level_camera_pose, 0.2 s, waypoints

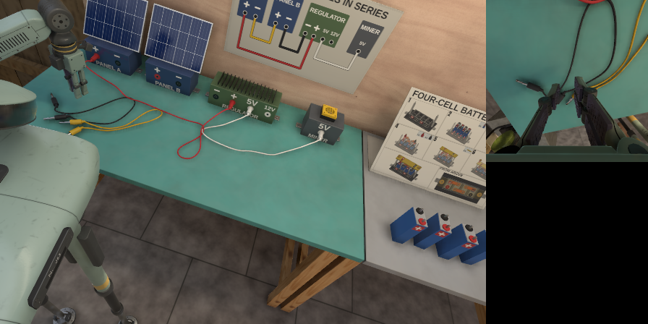R -413 700 799, 0 100 1, 86 1 -52, 26. Base. Camera 1761, 16 76 63, 98 -21 0
R397675450500600501586501448026 B500500500

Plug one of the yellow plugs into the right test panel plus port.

R399677437500600500582500442026
